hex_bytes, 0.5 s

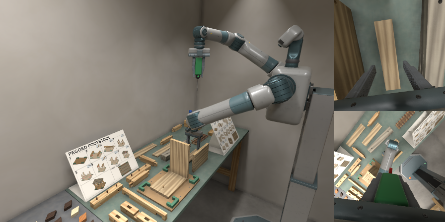R 202 156 1247, 1 100 1, 100 -1 -4, 42. L 214 755 1358, 0 100 0, -81 0 59, 77. Base. Camera 823, 0 31 95, 100 -1 0

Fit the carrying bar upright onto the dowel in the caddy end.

800800800800800800C0E80D7FD86E80080080065D800800800
